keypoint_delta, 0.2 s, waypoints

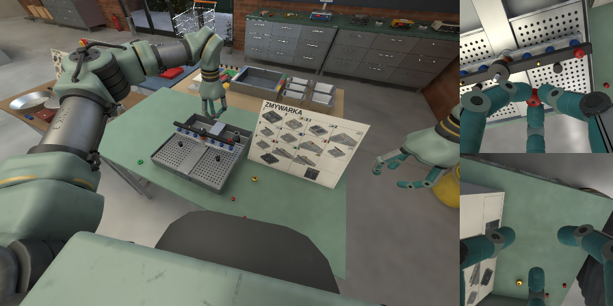R 451 368 225, 0 100 0, -66 0 -75, 48, tips 0 -32 147, 28 16 147, -28 16 147. L -63 388 511, 0 100 0, 98 0 -20, 9, tips 0 10 146, 12 -7 146, -12 -8 146. Base. Camera 654, 0 78 63, 100 0 0

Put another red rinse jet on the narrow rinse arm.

R502500498501500505496500498t500500500i500500500m499499500 L501503498492500501510500499t500493496i482506490m516507491 B500500500
